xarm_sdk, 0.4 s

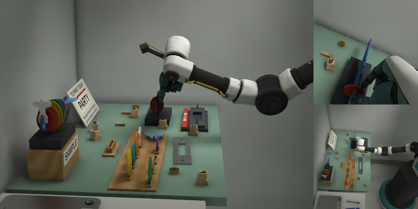R 516 -587 894, 21 -17 -96, -47 -88 5, 5, tips 15 33 124, 16 61 125, 6 45 71, -10 41 62, -22 40 56. Base. Camera 1030 1003 1326, -29 -92 -26, -95 30 0
arm.set_servo_cartesian([516.4, -586.9, 893.8, 176.9, -15.4, -27.1])
arm.set_gripper_position(45)
arm.move_thumb(14.7, 32.8, 124.5)
arm.move_index(15.7, 61.2, 125.4)
arm.move_middle(6.2, 44.7, 70.6)
arm.move_ring(-9.6, 40.7, 61.9)
arm.move_little(-21.7, 39.8, 55.7)
base.move(0.0, 0.0, 0.0)

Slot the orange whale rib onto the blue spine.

arm.set_servo_cartesian([516.7, -587.9, 911.2, 176.9, -15.4, -27.1])
arm.set_gripper_position(42)
arm.move_thumb(14.7, 32.0, 124.5)
arm.move_index(15.1, 61.7, 125.4)
arm.move_middle(6.2, 43.7, 74.6)
arm.move_ring(-9.6, 40.7, 64.7)
arm.move_little(-21.7, 39.8, 57.8)
base.move(0.0, -0.1, 0.0)
